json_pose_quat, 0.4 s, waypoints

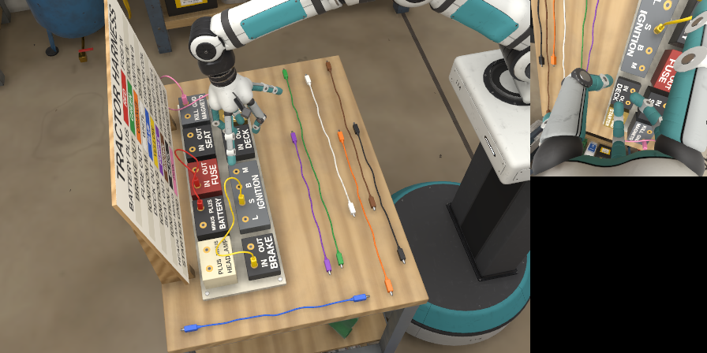R 680 -53 170, -20 15 -97, 76 -60 -25, 39, tips 0 -27 146, 113 -37 129, 16 22 146, -16 22 147, -112 -36 129. Base. Camera 731 747 1171, -6 -55 -84, -98 18 -5
{"arm": {"position": [0.680, -0.053, 0.170], "rotation": [0.112, -0.893, -0.433, 0.056], "gripper": 0.039, "thumb": [0.000, -0.027, 0.146], "index": [0.113, -0.037, 0.129], "middle": [0.016, 0.022, 0.146], "ring": [-0.016, 0.022, 0.147], "little": [-0.112, -0.036, 0.129]}, "base": [0.000, 0.000, 0.000]}

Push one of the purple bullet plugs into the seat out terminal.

{"arm": {"position": [0.640, 0.034, 0.147], "rotation": [0.185, -0.926, -0.324, 0.063], "gripper": 0.040, "thumb": [0.000, -0.028, 0.146], "ring": [-0.016, 0.023, 0.147], "little": [-0.113, -0.036, 0.129]}}
